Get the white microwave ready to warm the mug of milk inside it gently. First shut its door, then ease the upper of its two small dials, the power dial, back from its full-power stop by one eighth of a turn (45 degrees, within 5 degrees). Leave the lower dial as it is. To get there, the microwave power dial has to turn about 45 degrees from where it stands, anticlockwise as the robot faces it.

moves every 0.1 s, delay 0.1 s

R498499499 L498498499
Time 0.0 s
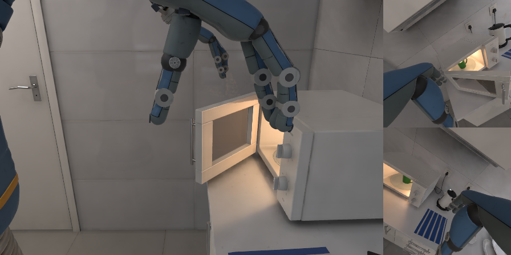C519 R511531361500600500600500500154t526483696i537667699m507668700r478668694e394406317 L508539522500600500400500499154t526517696i537333698m507332700r478331694e383412520

hold
Li501500500m501500500r500517502
Li503500500m502500500r500566490
Li504500500m503500500r502593454
R499498498 L499498498m503500500r504577417
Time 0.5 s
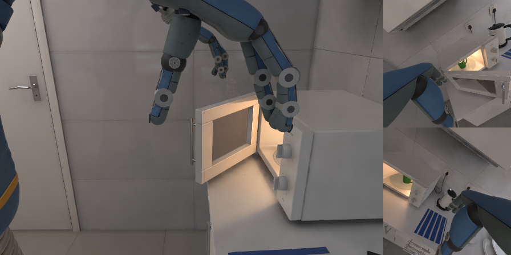C519 R511531361500600500600500500154t526483696i537667699m507668700r478668694e394406317 L508539522500600500400500499154t526517696i541333699m510332700r479419663e383412520

Lr504534428
hold
Lr500499490
Lt500499500i501502501m500501500
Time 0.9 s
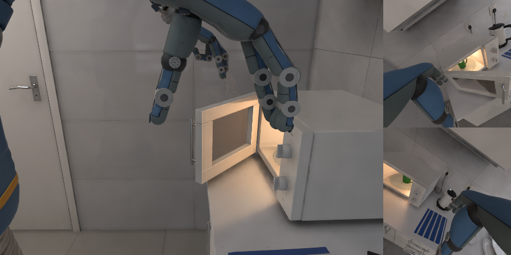C519 R512531361500600500600500500154t526483696i537667699m507668700r478668694e394406317 L508539522500600500400500499154t526518696i541333699m511332700r482436607e383412520

L498500496499498499500t500491502i501513501m500509500
L497504490496495497500t500486502i500515501m500512500
L496509483493490496500t500486501i500511499m500512500
L496515478491487494500t500492500i500510499m500512500
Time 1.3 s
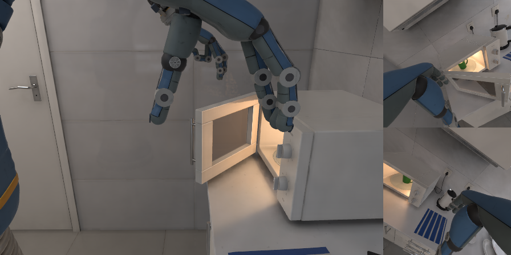C519 R511531361500600500600500500154t526483696i537667699m507668700r478668694e394406317 L507542518504600494400503491131t526504698i542349699m511346699r481435607e383412518

L497519476489485494500i500512500m500512500
L499523475488484493500i500514500m500512500
L501524476488484493500t500496498i500514500m500512500
L503525477488484493500t500490500i500513500m500512500
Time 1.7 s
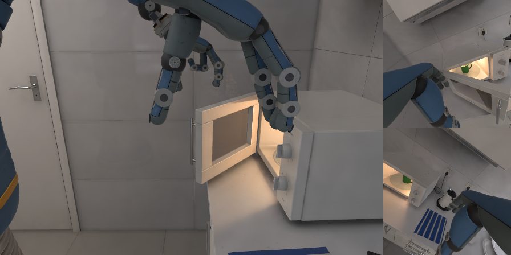C519 R512531361500600500600500500154t526483696i537667699m507668700r478668694e394406317 L508550509516597481405509470108t527499698i542367699m511362700r481435607e387412514

L505524477488484494500t500488500i500513500m500512500
L507524477488484494500t500488500i500512500m500512500
L510523477488484493500t500489500i500512500m500512500
L512522476488484493500t500489500i500511500m500512500
